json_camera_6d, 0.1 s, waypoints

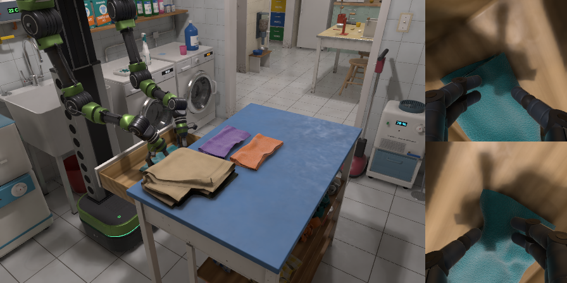R -263 115 1509, -1 84 54, -100 0 -3, 39, tips 0 -29 146, 12 28 147, -12 28 147. L -159 36 1636, -1 85 53, 33 51 -80, 39, tips 0 29 146, 12 -28 147, -12 -28 147. Base. Camera 1638, -3 -86 -51
{"right": {"position": [-0.263, 0.115, 1.509], "rotation": [0.025, 0.541, -0.840, -1.000, 0.001, -0.029], "gripper": 0.039, "thumb": [0.000, -0.029, 0.146], "index": [0.012, 0.028, 0.147], "middle": [-0.012, 0.028, 0.147]}, "left": {"position": [-0.159, 0.036, 1.636], "rotation": [0.944, -0.166, 0.286, 0.330, 0.507, -0.796], "gripper": 0.039, "thumb": [0.000, 0.029, 0.146], "index": [0.012, -0.028, 0.147], "middle": [-0.012, -0.028, 0.147]}, "base": [0.000, 0.000, 0.000]}

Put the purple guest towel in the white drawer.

{"right": {"position": [-0.264, 0.088, 1.491], "rotation": [0.025, 0.540, -0.842, -1.000, 0.003, -0.028], "gripper": 0.047, "thumb": [0.000, -0.033, 0.146], "index": [0.012, 0.032, 0.147], "middle": [-0.012, 0.032, 0.147]}, "left": {"position": [-0.158, 0.007, 1.620], "rotation": [0.944, -0.167, 0.286, 0.331, 0.505, -0.797], "gripper": 0.048, "thumb": [0.000, 0.033, 0.146], "index": [0.012, -0.032, 0.147], "middle": [-0.012, -0.032, 0.147]}, "base": [0.000, 0.000, 0.000]}
